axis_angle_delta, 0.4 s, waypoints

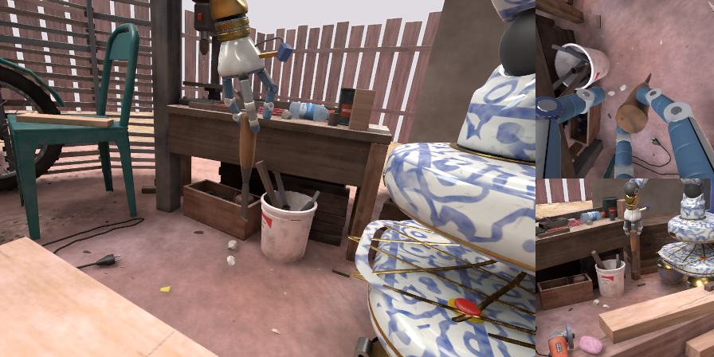R 495 70 484, -15 -31 -94, 44 83 -34, 38, tips 0 -33 147, 21 11 153, -21 11 153. Camera 213 565 547, 41 -86 -31, -88 -46 10

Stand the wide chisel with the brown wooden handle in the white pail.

position: 1.2 -14.3 -0.6; rotation: -0.07 0.02 1.00 17.9; gripper: 2.3; thumb: 0.0 0.0 0.1; index: -1.1 -0.2 -0.3; middle: 1.1 -0.2 -0.3
